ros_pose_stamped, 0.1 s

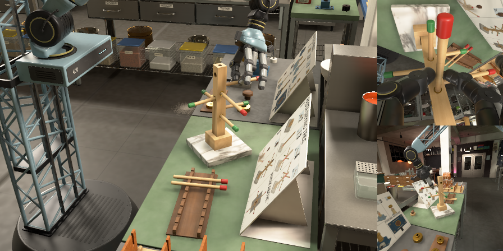R 757 57 269, -16 -49 -86, 69 -67 25, 12, tips 0 -20 176, 30 94 176, 0 16 177, -30 95 177. Camera 1030 -1271 872, -29 81 -50, 95 32 -2
pose: {position: {x: 0.7565, y: 0.0574, z: 0.2695}, orientation: {x: 0.899, y: 0.347, z: -0.171, w: 0.207}}
gripper: {position: 0.0122}
thumb: {thumb_x: 0.0000, thumb_y: -0.0196, thumb_z: 0.1758}
index: {index_x: 0.0303, index_y: 0.0943, index_z: 0.1759}
middle: {middle_x: 0.0000, middle_y: 0.0159, middle_z: 0.1775}
ring: {ring_x: -0.0303, ring_y: 0.0949, ring_z: 0.1766}

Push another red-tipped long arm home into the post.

pose: {position: {x: 0.7555, y: 0.0585, z: 0.2749}, orientation: {x: 0.899, y: 0.347, z: -0.171, w: 0.207}}
gripper: {position: 0.0180}
thumb: {thumb_x: 0.0000, thumb_y: -0.0227, thumb_z: 0.1757}
index: {index_x: 0.0303, index_y: 0.1025, index_z: 0.1715}
middle: {middle_x: 0.0000, middle_y: 0.0190, middle_z: 0.1775}
ring: {ring_x: -0.0303, ring_y: 0.1033, ring_z: 0.1722}
